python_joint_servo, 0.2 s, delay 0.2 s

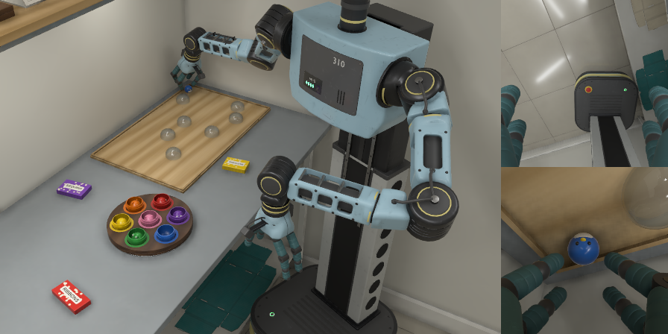R joints -36 35 74 61 37 -63 -71, 7 -803 46, -2 -40 -91, 100 -4 0, 35, tips 18 -26 131, 19 26 131, -19 26 131, -19 -26 131. L joints 56 45 -72 113 -114 93 -26, 411 150 135, 0 0 -100, 0 -100 0, 112, tips 19 66 131, 19 -66 131, -19 -66 131, -19 66 131. Torso joints 776. Base. Camera 1042 808 1051, -52 -61 -59, -77 64 2
right.servo_j([-0.634, 0.612, 1.285, 1.067, 0.643, -1.098, -1.239])
right.gripper.move(0.035)
right.move_thumb(0.018, -0.026, 0.131)
right.move_index(0.019, 0.026, 0.131)
right.move_middle(-0.019, 0.026, 0.131)
right.move_ring(-0.019, -0.026, 0.131)
left.servo_j([0.977, 0.788, -1.250, 1.974, -1.990, 1.620, -0.462])
left.gripper.move(0.112)
left.move_thumb(0.019, 0.066, 0.131)
left.move_index(0.019, -0.066, 0.131)
left.move_middle(-0.019, -0.066, 0.131)
left.move_ring(-0.019, 0.066, 0.131)
torso.move(0.776)
base.move(0.000, 0.000, 0.000)

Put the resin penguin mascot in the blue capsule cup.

right.servo_j([-0.622, 0.614, 1.274, 1.045, 0.641, -1.077, -1.244])
right.gripper.move(0.036)
